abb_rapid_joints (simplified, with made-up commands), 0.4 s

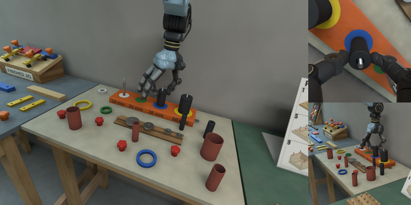R joints 52 47 27 93 -25 48 -132, 661 -384 105, -2 4 -100, -46 89 4, 32, tips 0 -29 175, 30 94 176, 0 27 178, -30 94 176. Torso joints 570. Camera 49 -370 384, 87 2 -49, 9 -99 12
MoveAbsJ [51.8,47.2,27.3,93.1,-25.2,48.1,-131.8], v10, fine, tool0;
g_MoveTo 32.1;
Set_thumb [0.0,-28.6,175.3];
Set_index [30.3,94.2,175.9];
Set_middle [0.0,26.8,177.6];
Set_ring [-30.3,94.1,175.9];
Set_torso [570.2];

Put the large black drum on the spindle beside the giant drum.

MoveAbsJ [51.9,47.2,27.2,93.2,-25.3,47.9,-131.7], v10, fine, tool0;
g_MoveTo 36.3;
Set_thumb [0.0,-32.2,175.3];
Set_index [30.3,96.2,174.9];
Set_middle [0.0,29.5,177.8];
Set_ring [-30.3,96.2,174.9];
